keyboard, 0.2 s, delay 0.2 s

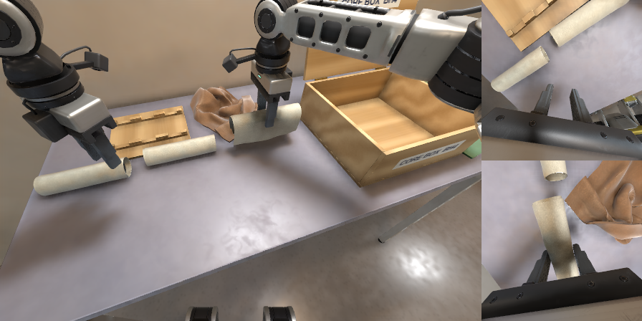R 62 303 416, 0 100 0, -30 0 95, 43. L -246 265 242, 0 100 0, 89 0 -45, 33. Base. Head 0 49. Camera 397, 0 75 66, 100 0 0

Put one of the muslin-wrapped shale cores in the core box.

R> r1 x8
